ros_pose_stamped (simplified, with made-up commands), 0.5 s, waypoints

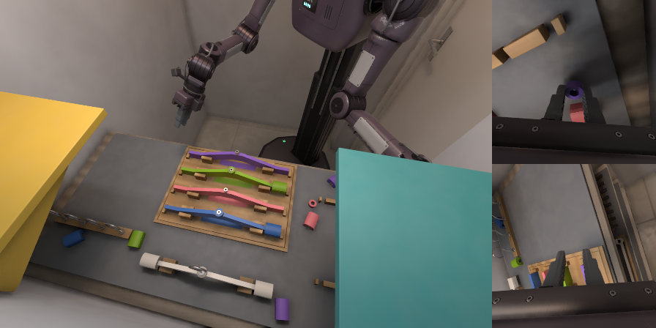R 643 -85 1006, 58 0 -82, -76 -37 -54, 24. L 339 589 899, 29 6 -96, -19 98 0, 24. Base. Camera 778 502 1595, -32 -44 -84, -81 59 -1
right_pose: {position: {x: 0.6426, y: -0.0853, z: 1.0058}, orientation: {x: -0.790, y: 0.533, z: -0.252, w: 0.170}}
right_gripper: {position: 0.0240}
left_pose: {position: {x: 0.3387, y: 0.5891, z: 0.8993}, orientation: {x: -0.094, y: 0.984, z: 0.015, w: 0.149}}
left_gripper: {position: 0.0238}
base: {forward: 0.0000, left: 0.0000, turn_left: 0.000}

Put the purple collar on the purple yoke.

right_pose: {position: {x: 0.6424, y: -0.0858, z: 1.0060}, orientation: {x: -0.790, y: 0.533, z: -0.251, w: 0.171}}
left_pose: {position: {x: 0.4280, y: 0.4199, z: 0.9565}, orientation: {x: 0.001, y: 0.993, z: 0.007, w: 0.116}}
left_gripper: {position: 0.0003}
base: {forward: 0.0001, left: 0.0000, turn_left: 0.000}
